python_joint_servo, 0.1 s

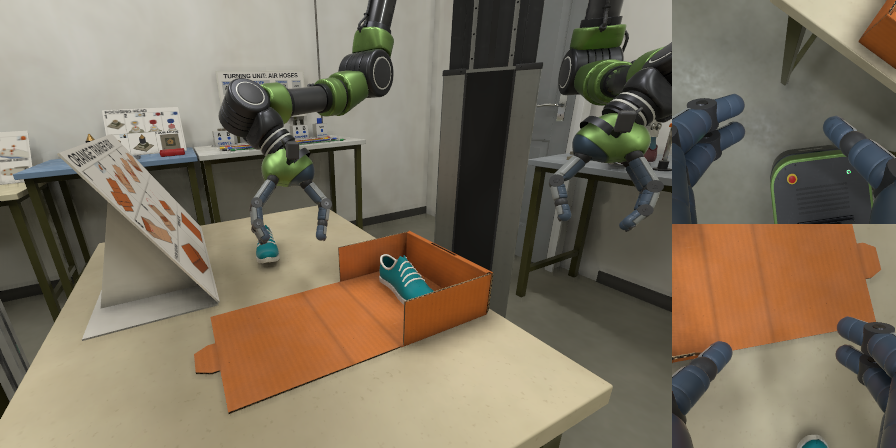R joints 20 15 72 39 -104 18, 582 -271 889, 47 27 -84, 66 -74 14, 78, tips 0 -48 145, 12 47 147, -12 47 147. L joints 8 -17 110 47 -85 60, 440 169 913, 46 -9 -88, -19 -98 0, 59, tips 0 39 146, 12 -37 146, -12 -37 147. Torso joints 758. Base. Camera 1025 11 1086, -86 -39 -34, -40 92 -5
right.servo_j([0.351, 0.253, 1.253, 0.688, -1.817, 0.311])
right.gripper.move(0.078)
right.move_thumb(0.000, -0.048, 0.145)
right.move_index(0.012, 0.047, 0.147)
right.move_middle(-0.012, 0.047, 0.147)
left.servo_j([0.142, -0.292, 1.917, 0.817, -1.479, 1.040])
left.gripper.move(0.059)
left.move_thumb(0.000, 0.039, 0.146)
left.move_index(0.012, -0.037, 0.146)
left.move_middle(-0.012, -0.037, 0.147)
torso.move(0.758)
base.move(0.000, 0.000, 0.000)

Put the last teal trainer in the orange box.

right.servo_j([0.492, 0.195, 1.335, 0.628, -1.855, 0.216])
right.gripper.move(0.079)
right.move_thumb(0.000, -0.049, 0.145)
left.servo_j([0.141, -0.291, 1.917, 0.815, -1.478, 1.041])
left.move_thumb(0.000, 0.038, 0.146)
base.move(0.000, 0.000, 0.001)
